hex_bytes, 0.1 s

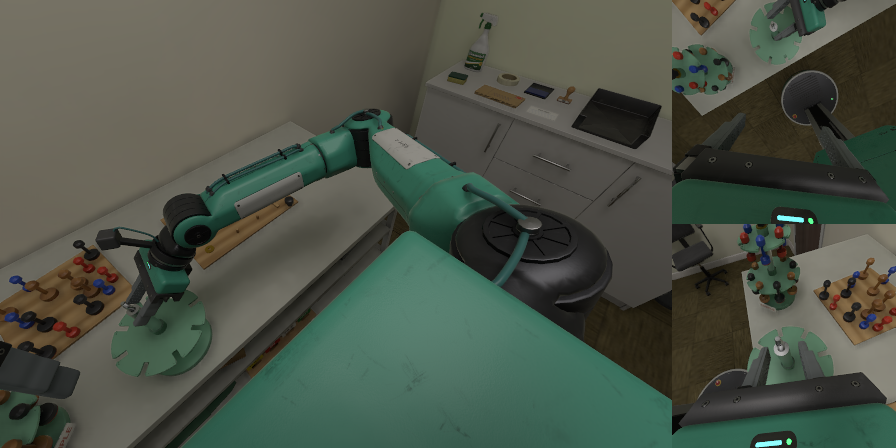R -363 491 197, -59 67 -46, -62 0 78, 42. L -287 258 32, 0 100 0, 99 0 14, 110. Base. Camera 688, 0 78 63, 100 0 0

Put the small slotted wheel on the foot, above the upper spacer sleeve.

8048007908008008009EC800800800800800800000800800800
